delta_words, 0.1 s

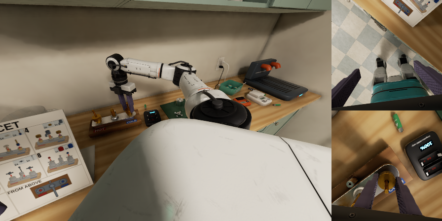R -216 402 503, 0 100 0, 92 0 -40, 39. L -231 169 -38, 0 100 0, 32 0 95, 128. Base. Head -71 39. Camera 494, 0 63 77, 100 0 0

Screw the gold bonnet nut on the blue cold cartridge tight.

R near 1 cw 24 close 39 L right 0 B500500500
